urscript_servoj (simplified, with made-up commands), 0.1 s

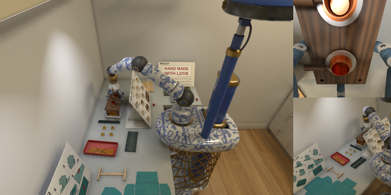R joints 17 54 -23 76 19 53 -9, 542 -311 101, -1 -7 -100, 83 -56 3, 122, tips 0 -74 147, 59 33 148, -57 29 148. Torso joints 577. Base. Camera 308 827 993, -1 -78 -62, -100 1 1
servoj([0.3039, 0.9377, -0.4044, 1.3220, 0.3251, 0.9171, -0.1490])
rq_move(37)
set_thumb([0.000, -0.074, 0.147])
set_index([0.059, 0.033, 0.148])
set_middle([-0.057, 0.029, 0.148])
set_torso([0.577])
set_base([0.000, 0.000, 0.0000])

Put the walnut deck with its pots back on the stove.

servoj([0.3117, 0.9401, -0.4013, 1.3169, 0.3266, 0.9240, -0.1552])
rq_move(64)
set_thumb([0.002, -0.055, 0.150])
set_index([0.042, 0.013, 0.149])
set_middle([-0.051, 0.023, 0.149])
set_base([0.000, 0.000, -0.0003])
